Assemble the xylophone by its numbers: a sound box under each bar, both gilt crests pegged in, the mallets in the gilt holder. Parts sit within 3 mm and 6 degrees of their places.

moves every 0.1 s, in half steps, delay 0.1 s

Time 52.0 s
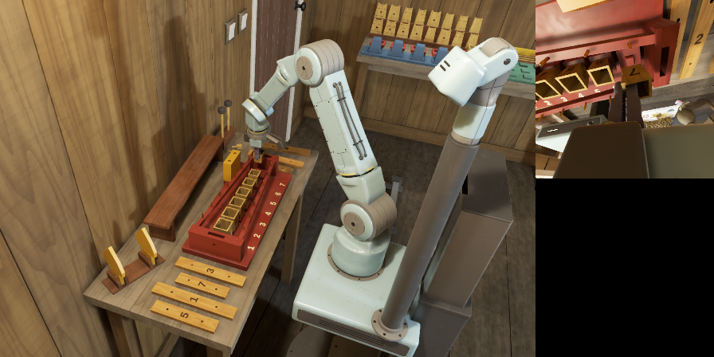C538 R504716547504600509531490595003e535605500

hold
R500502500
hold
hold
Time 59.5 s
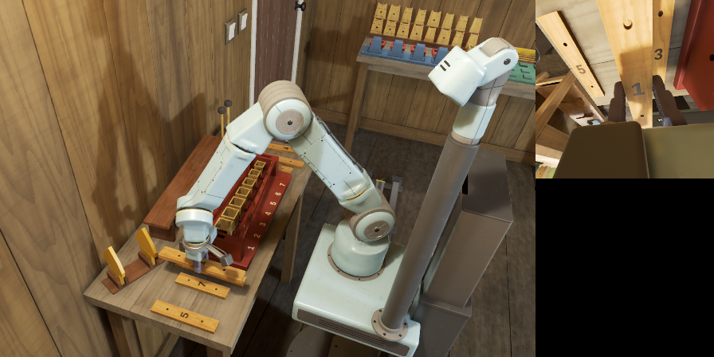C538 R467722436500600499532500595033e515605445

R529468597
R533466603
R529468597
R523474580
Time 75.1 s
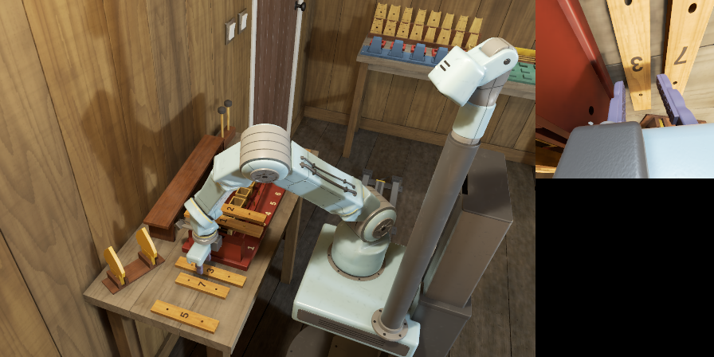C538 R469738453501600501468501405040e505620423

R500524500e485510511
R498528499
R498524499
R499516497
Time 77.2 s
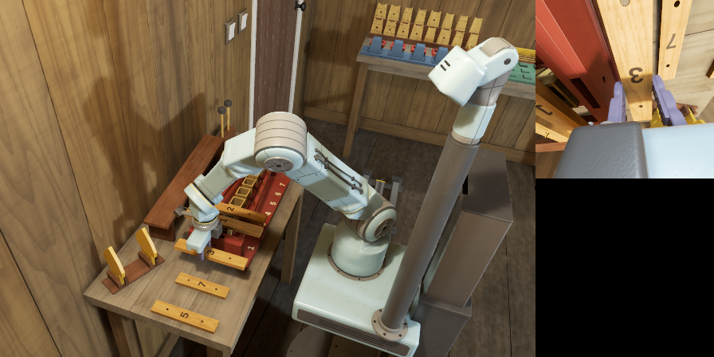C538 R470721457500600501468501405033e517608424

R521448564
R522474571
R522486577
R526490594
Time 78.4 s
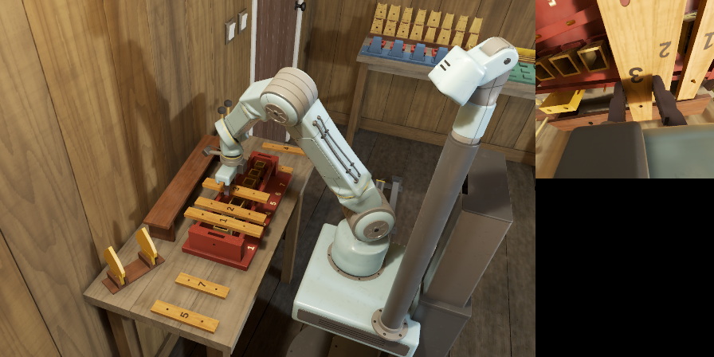C538 R485711505501600501468501405033e514605454

hold
hold
hold
hold
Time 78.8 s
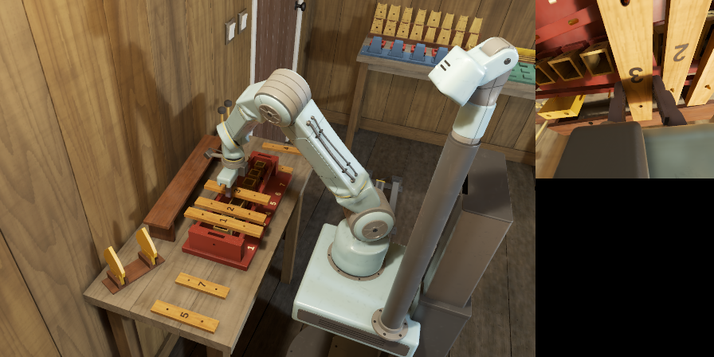C538 R485714506501600501468501405033e514606454

hold
R501506498
R499514497500498500500
R498520499
R500520500
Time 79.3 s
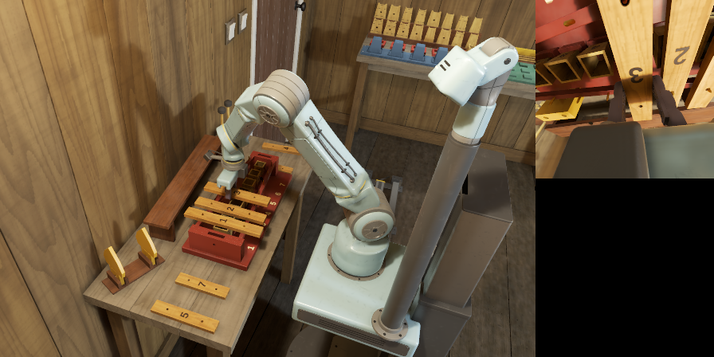C538 R485716506501600501469501405033e512607455

R502524501
R500526500e490510515
R500518500
hold
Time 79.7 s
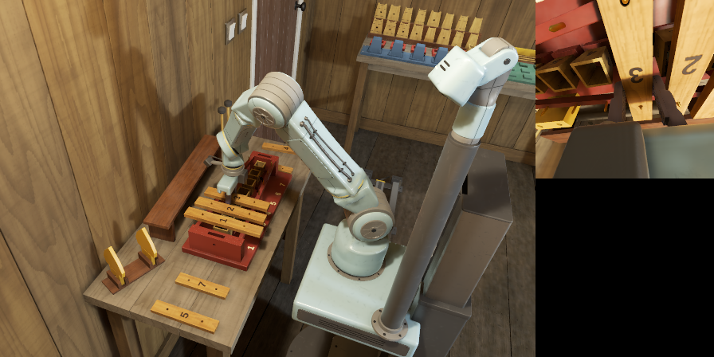C538 R485721506501600501469501405033e510608457

hold
hold
R500502500500500500510
R500502500500500500507
hold
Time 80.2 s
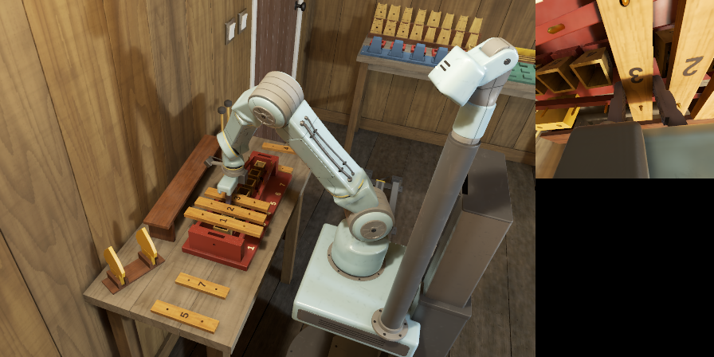C538 R485721506501600501469501405041e510609458

hold
R499488502
R500468504
R513454511500490500500
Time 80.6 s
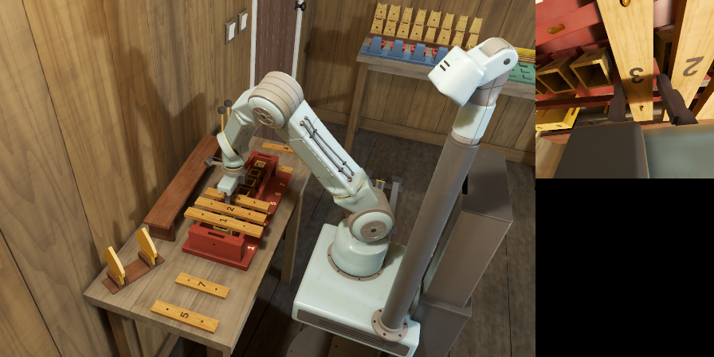C538 R485719506501600501469501405040e512607457

R531448520500474500500
R551456535500458500500
R568476547500442500500
R576496553500434500500
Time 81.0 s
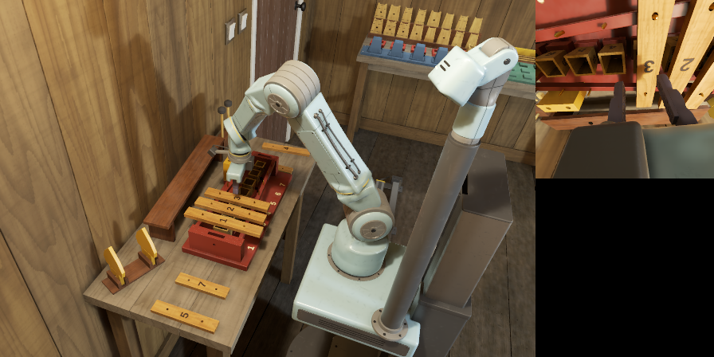C538 R493709512500600501492501400040e523600463

R575508550500434500500
R567512543501442498500
R553512535501454498500
R545514532500456500500
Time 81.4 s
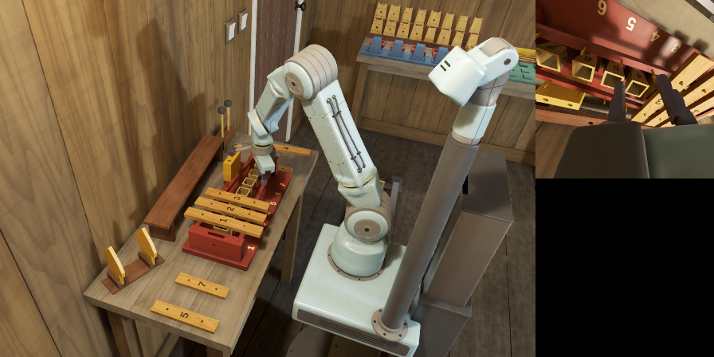C538 R508711522500600501538500407040e530597474

R551516541500450500500
R558520550501442498500
R559522557501434498500
R554522561500432500500
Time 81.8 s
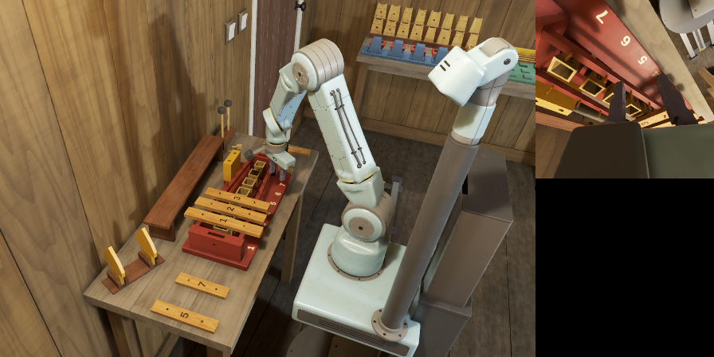C538 R520715532500600500572500430040e536599487

R548522565500432500500
R541522567500430500500
R534522569500430500500
R528522571500430500500
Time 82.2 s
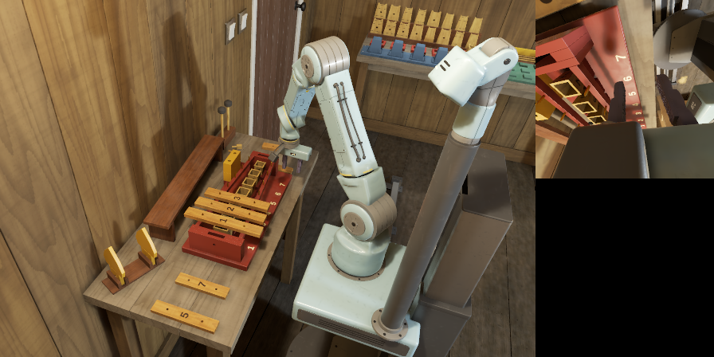C538 R530720546500600500597500476040e543603502

R521522574500432500500
R516522577500430500500
R509522576500432500500
R503522581502430501500
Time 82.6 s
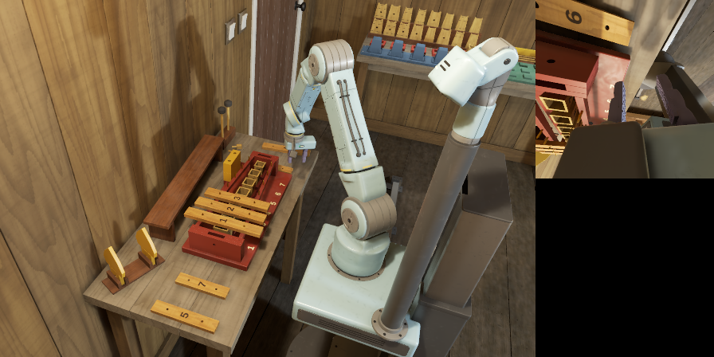C538 R534725563500600499596500529040e549610516

R500522584502430501500
R496522584502432501500
R491522584500432500500
R489522586500432500500
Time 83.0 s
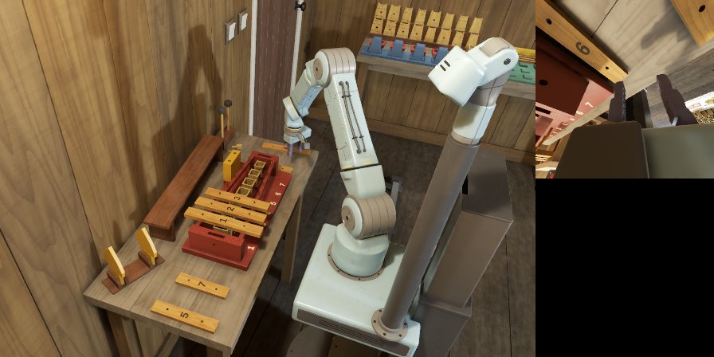C538 R534730581500600499568501573040e553622529

R489524586502432501500
R490526571502442501500
R493530551502458501500
R495526530500474500500
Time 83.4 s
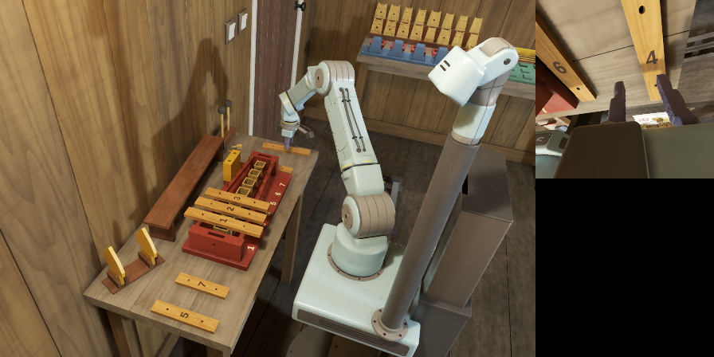C538 R532735598500600499528501596040e556635539

R499512513500490500500
R499502502
hold
hold
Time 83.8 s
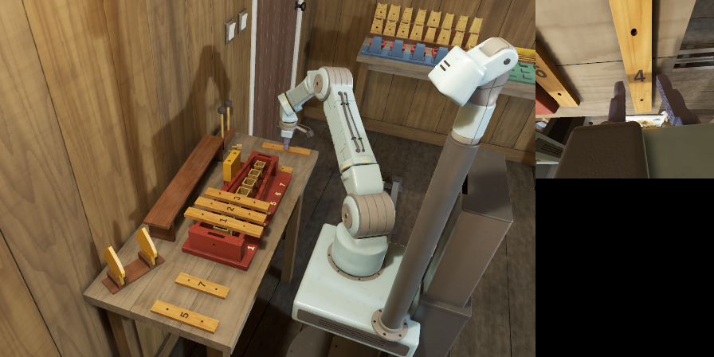C538 R532738600500600499520501598040e556637541

hold
R498514499500500500503
R498526499
R500528504
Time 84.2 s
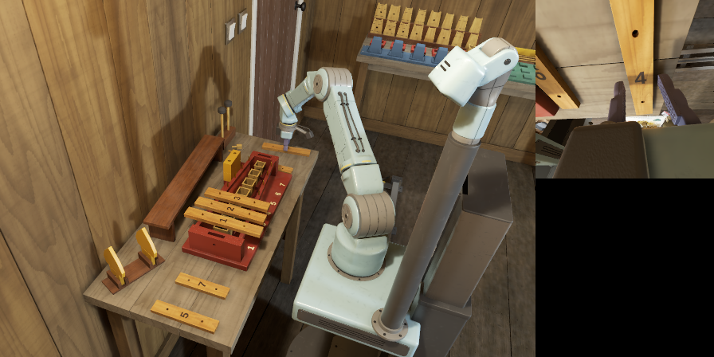C538 R531741600500600499520501598043e556639541

R502524507
R502514505
hold
hold
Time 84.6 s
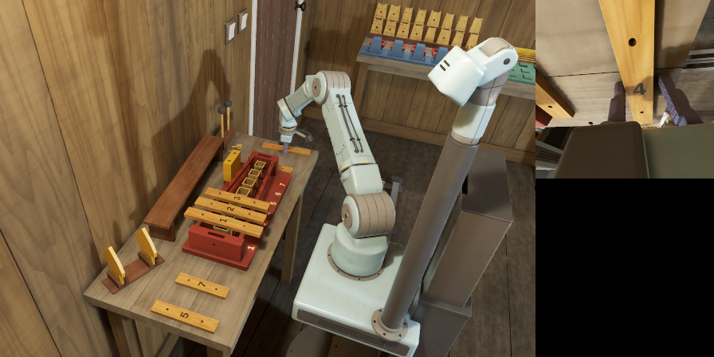C538 R532744601500600499521501598043e556641543

hold
R500500500500500500482
hold
hold
hold
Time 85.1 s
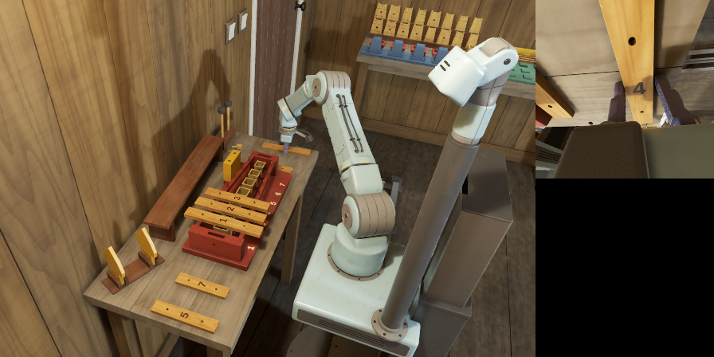C538 R532744601500600499521501598034e556641543

hold
hold
R500498500500500500490
R500482500
R499460497
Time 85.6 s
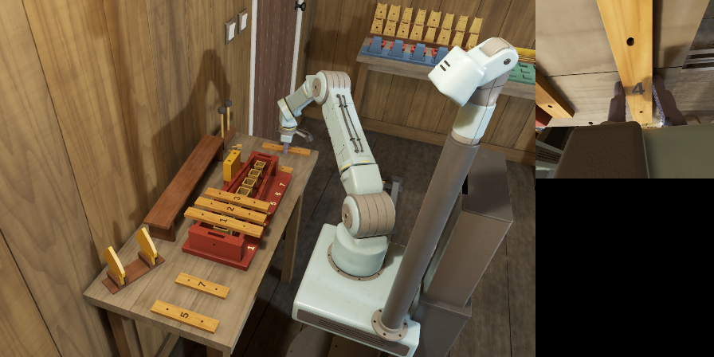C538 R532744601500600499521501598033e556640542

R492438482
R483426461500502500500
R470430433
R463438413500504500500
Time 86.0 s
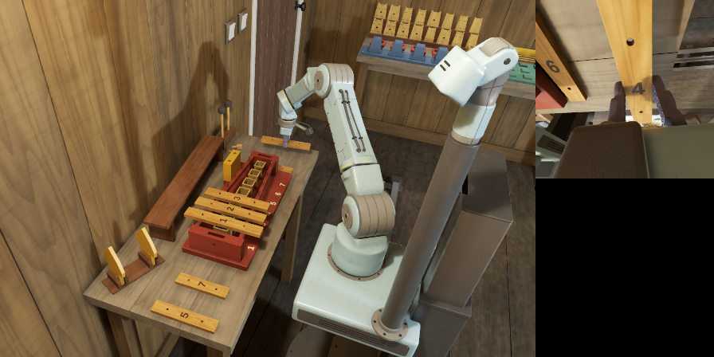C538 R529730595500600499521501598033e555627534

R462456415
R466472427
R470480433498502499500
R468478428500504500500
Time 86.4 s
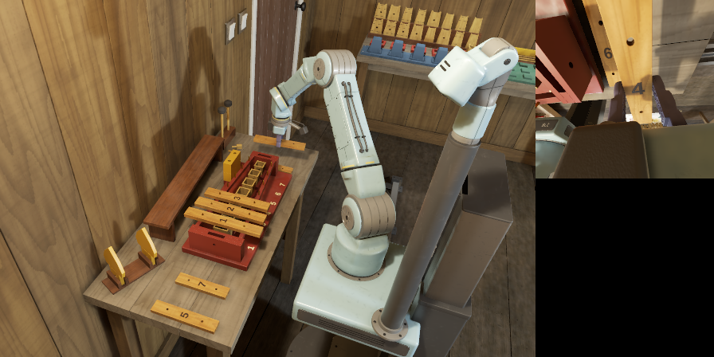C538 R521721578500600500523500597033e551616523

R463474413500504500500e488458448
R455470399500504500500
R453468394500504500500
R452468391
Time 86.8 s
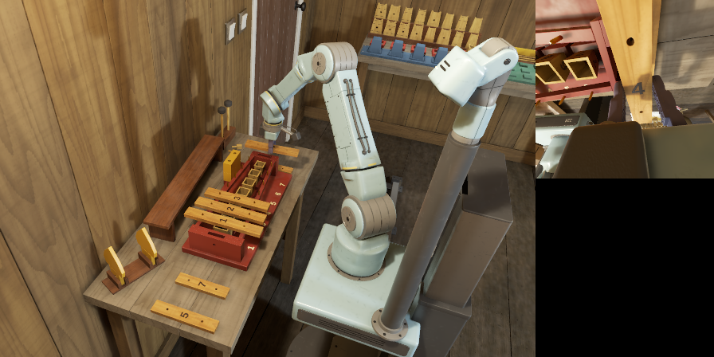C538 R512715558500600500526500596033e548606509

R455470395498502499500
R458472403498504499500
R466478421
R471482435500502500500
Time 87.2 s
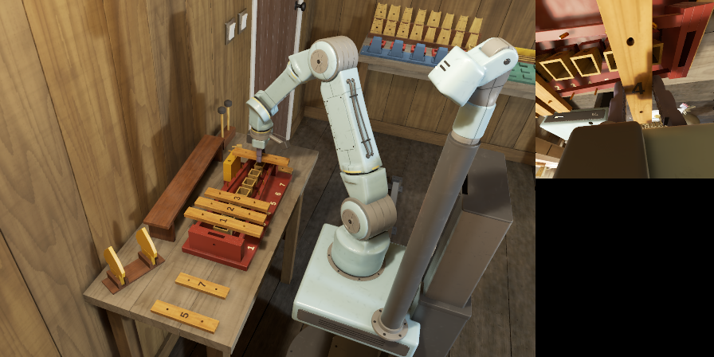C538 R503709535500600500528500596033e545599496

R468484432
R463488417500504500500
R463502413
R466518422500502500500
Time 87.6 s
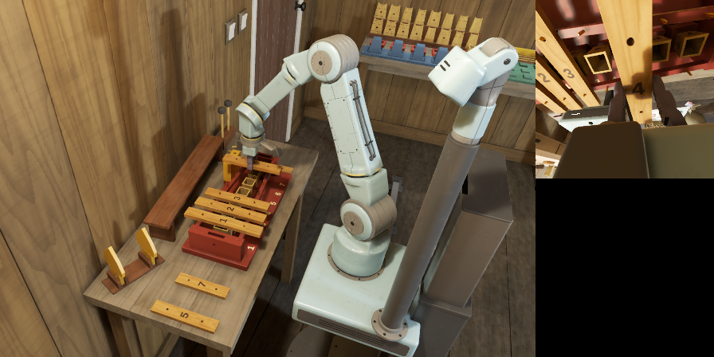C538 R495706519500600500531500595033e542596486

R475534448
R487542472
R495530490
hold
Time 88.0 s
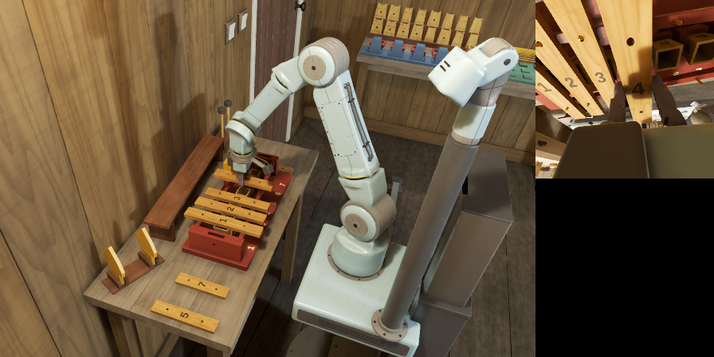C538 R491713509500600500531500595033e536598486

hold
hold
R499506502
R501514503
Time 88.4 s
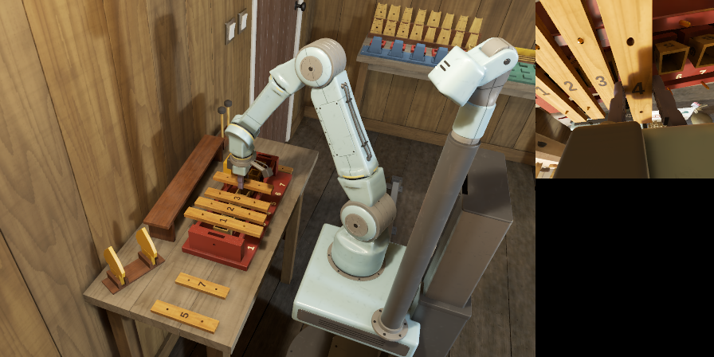C538 R491714509500600500531500595033e536598486

R501520503
R500520500
R501524498
R500524500
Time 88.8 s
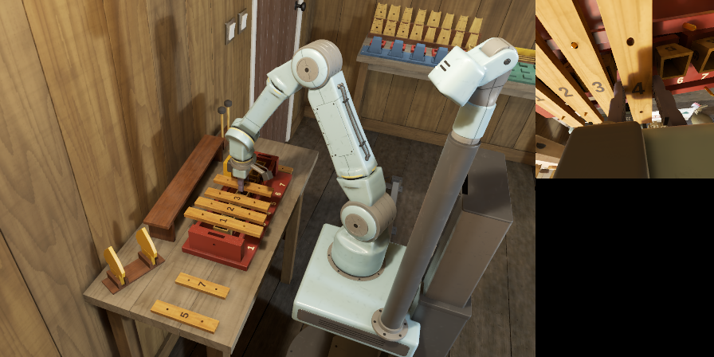C538 R491718509500600500531500595033e533601488

R500516500
hold
hold
R500500500497502501510
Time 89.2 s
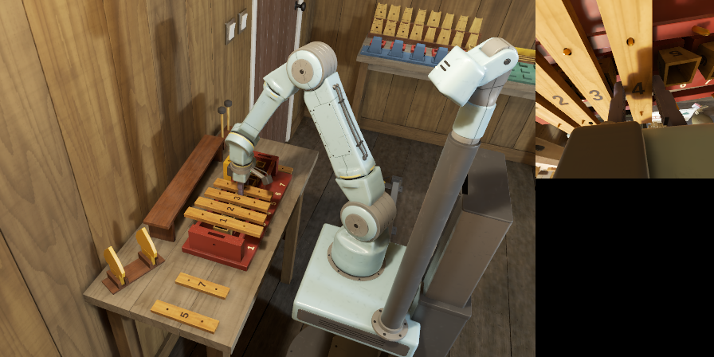C538 R491721509500600500531500595033e532602489

R500500500497502501507
R500500500500500500500
hold
R500496500
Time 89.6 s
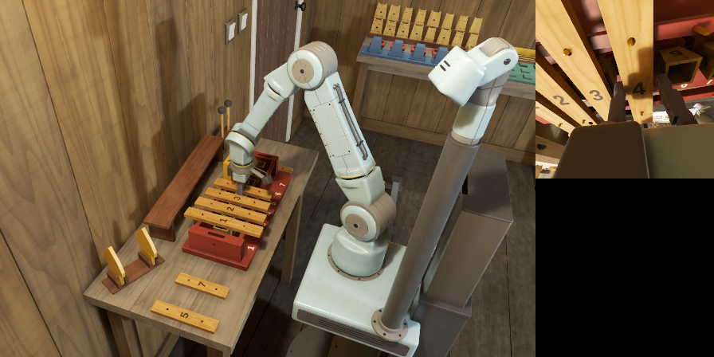C538 R491721509500600499532501595040e532602489

R499480497
R497460492
R491448473
R483446449
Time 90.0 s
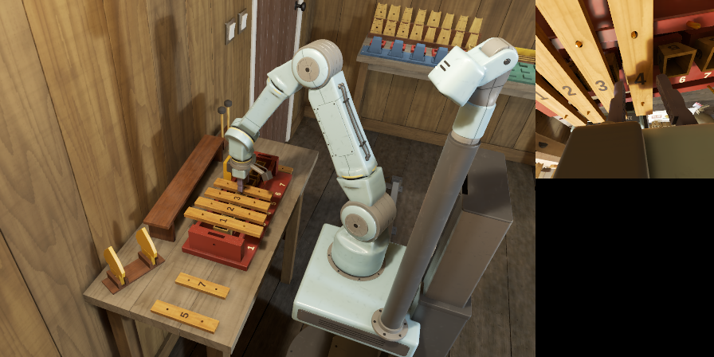C538 R490713507500600499532501595040e536598485

R473464415
R466488395
R468504404
R474510422
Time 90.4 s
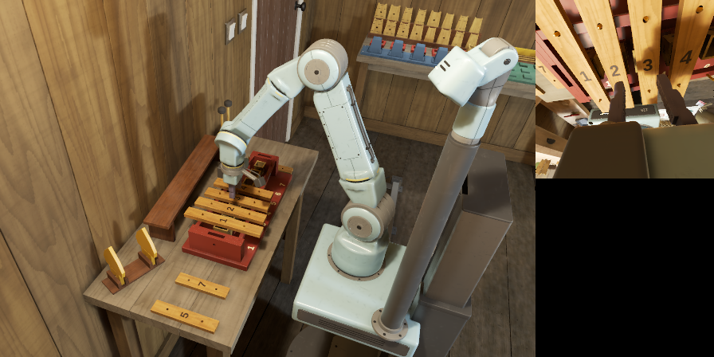C538 R484709487500600500532500595040e535595474

R474514422
R469518409
R466522395
R462524382
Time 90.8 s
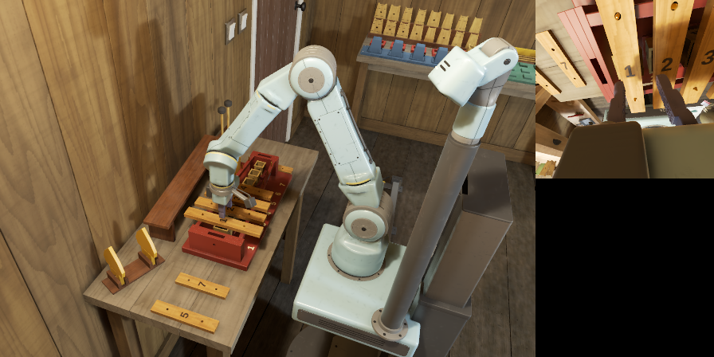C538 R477713467500600500532500595040e528597466

R459524377
R461524378
R464524388
R467522397e461528451
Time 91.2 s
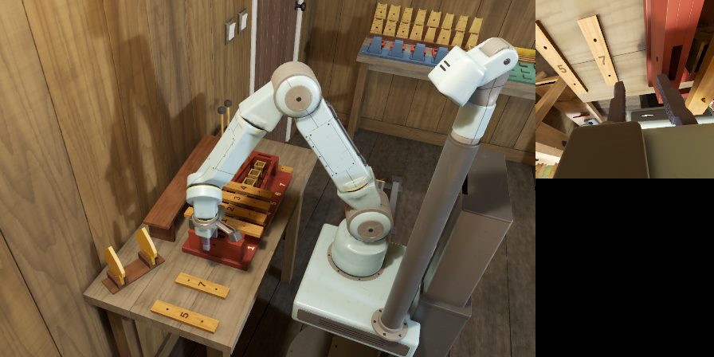C538 R469718440500600500532500595040e518603453

R472516416e468524460
R477516427e474522462
R473524419
R471532409
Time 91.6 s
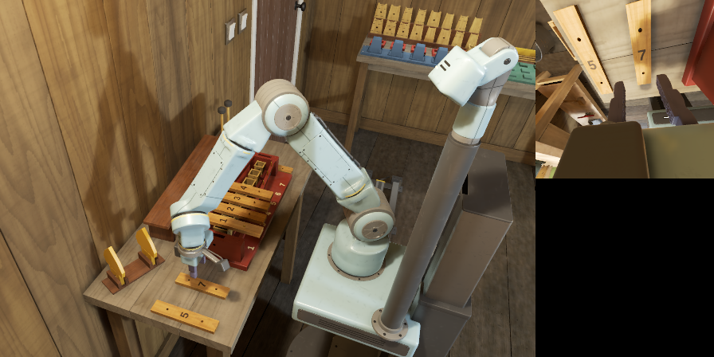C538 R463723422500600500532500595040e511609443

R472544412
R475554426
R482558452
R491554473
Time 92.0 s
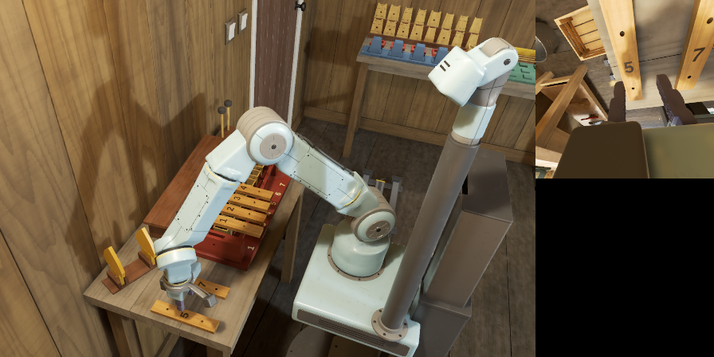C538 R457734406500600500532500595040e502619432

R497532490
hold
R500500500
hold
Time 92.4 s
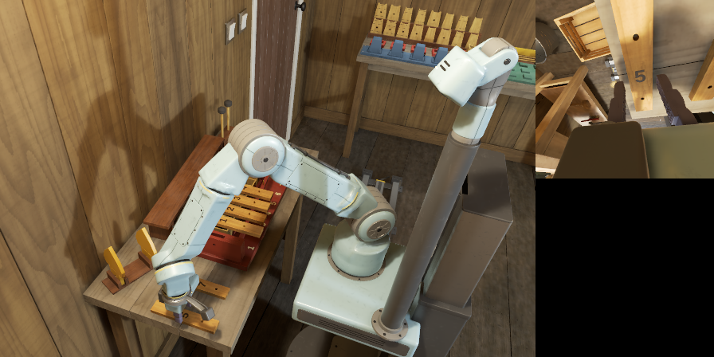C538 R457738405500600500532500595040e501622430

hold
hold
R499512502500500500503
R501526503
R502528505
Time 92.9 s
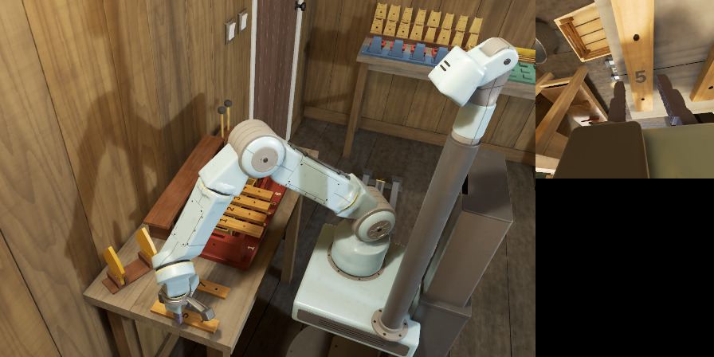C538 R457740405500600500532500595043e499624430

R502522505
R502512505
hold
hold
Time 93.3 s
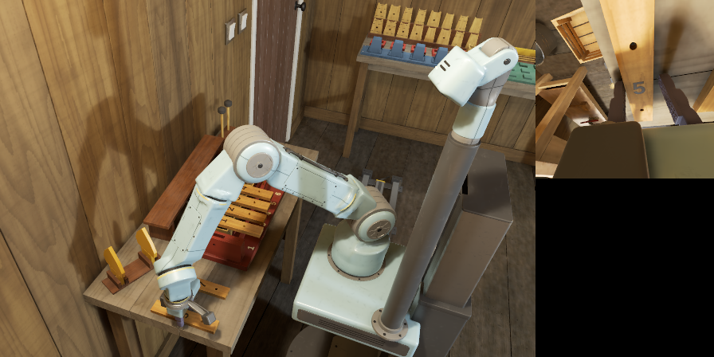C538 R457744406500600499532501595043e498625429

hold
R500500500500502500482
hold
hold
hold
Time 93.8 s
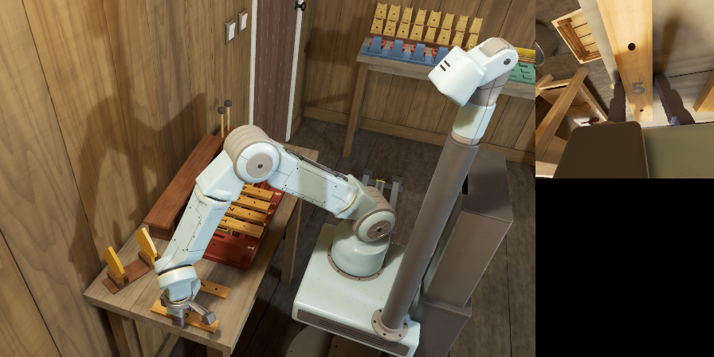C538 R457744406500600499533501595034e498625429

hold
hold
R500490500
R500472500
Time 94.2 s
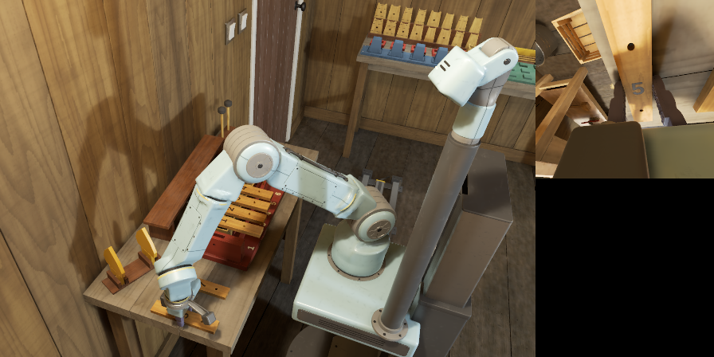C538 R457744406500600500533500595033e498625429

R502446507
R505422519
R515414544
R525418574
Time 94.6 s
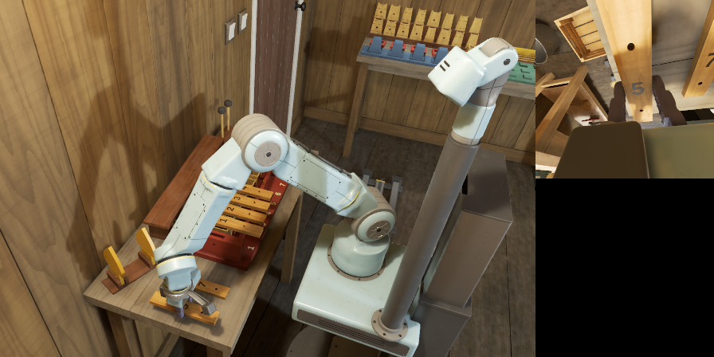C538 R458730409500600499533501595033e506614435

R531436593501498498500
R533456603
R531474593
R523486573
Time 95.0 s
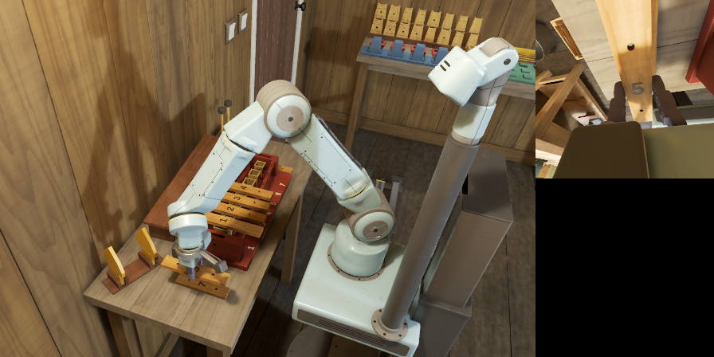C538 R465718430500600500532500595033e516604449

R523490573
R529490591
R534486607
R537486615
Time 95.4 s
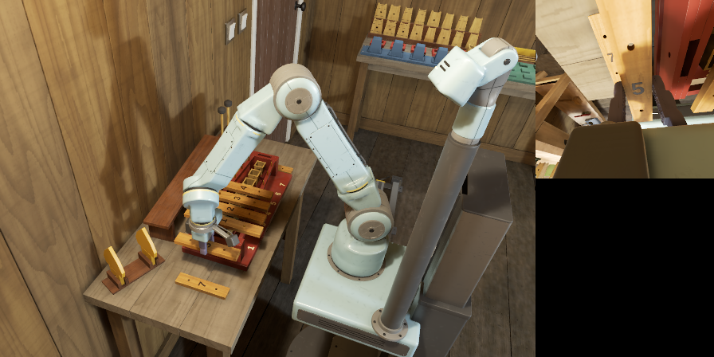C538 R471715448500600500532500595033e523600459

R538486618
R540486620
R540484620
R538484618
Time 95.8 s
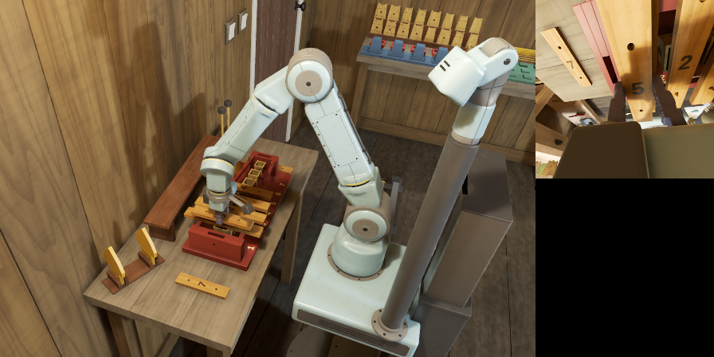C538 R480712474500600499532500595033e531596471

R537486611e534496550
R533488603e531498546
R528490588
R523492573
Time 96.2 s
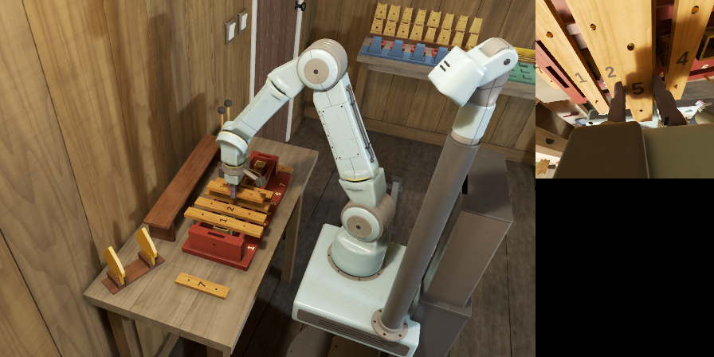C538 R488709498500600499532501595033e538596480

R524496576
R528502588
R528516584
R518530558
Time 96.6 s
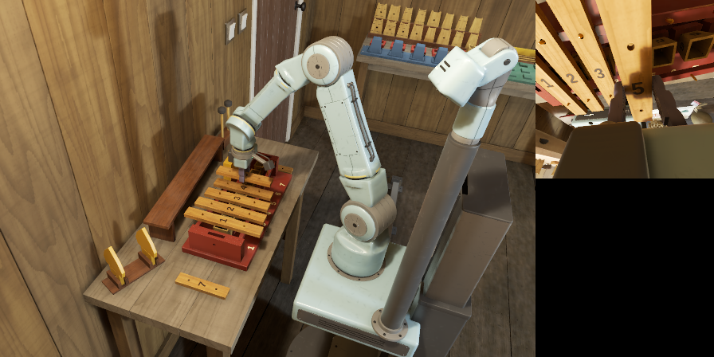C538 R494709516501600499532500595033e540598489

R509528531
R504514512
hold
hold
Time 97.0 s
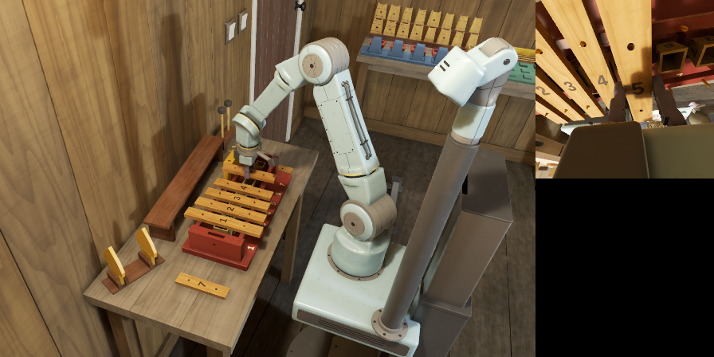C538 R495714522500600499532500595033e539600492

hold
R500506500
R500514500500502500500
R499520502
